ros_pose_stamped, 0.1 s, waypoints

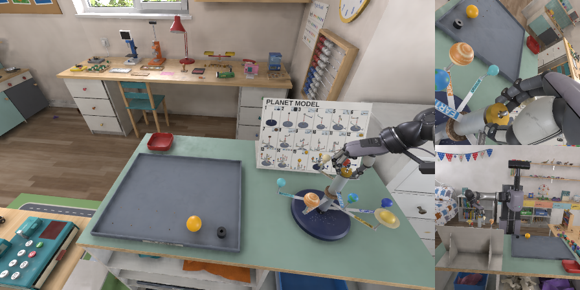R 437 -418 1030, 0 -1 -100, 53 85 -1, 24, tips 14 20 104, 21 57 106, 5 57 105, -9 35 47. Base. Head -8 41. Camera 134 -14 1433, 75 -10 -66, -14 -99 0
pose: {position: {x: 0.4365, y: -0.4177, z: 1.0295}, orientation: {x: 0.276, y: 0.961, z: -0.003, w: 0.000}}
gripper: {position: 0.0240}
thumb: {thumb_x: 0.0139, thumb_y: 0.0204, thumb_z: 0.1043}
index: {index_x: 0.0210, index_y: 0.0566, index_z: 0.1056}
middle: {middle_x: 0.0052, middle_y: 0.0575, middle_z: 0.1046}
ring: {ring_x: -0.0087, ring_y: 0.0355, ring_z: 0.0473}
base: {forward: 0.0000, left: 0.0000, turn_left: 0.000}
head: {pan: -0.139, tilt: 0.714}

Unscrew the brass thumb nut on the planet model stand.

pose: {position: {x: 0.4358, y: -0.4172, z: 1.0299}, orientation: {x: 0.692, y: 0.722, z: -0.003, w: 0.000}}
gripper: {position: 0.0346}
thumb: {thumb_x: 0.0137, thumb_y: 0.0156, thumb_z: 0.1043}
index: {index_x: 0.0210, index_y: 0.0626, index_z: 0.1057}
middle: {middle_x: 0.0052, middle_y: 0.0620, middle_z: 0.1047}
ring: {ring_x: -0.0087, ring_y: 0.0345, ring_z: 0.0513}
base: {forward: 0.0005, left: -0.0002, turn_left: 0.000}
